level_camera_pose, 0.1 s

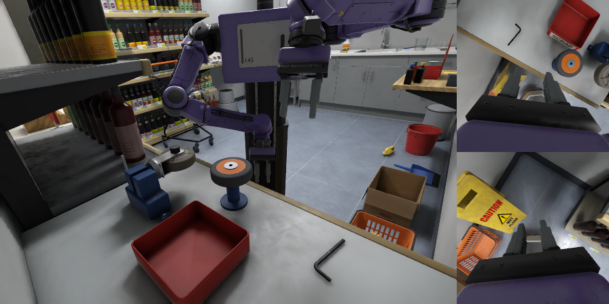R 92 495 719, -5 87 -50, -100 -5 2, 30. L 132 147 448, -16 91 -37, -92 0 40, 47. Base. Camera 1252, -4 45 89, 100 8 0
R523624430495587450400495502030 L533537362484591463408500540047 B500500500

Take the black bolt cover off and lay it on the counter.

R522624430495587450400495502030 L532537362483591463409500541047 B500500445
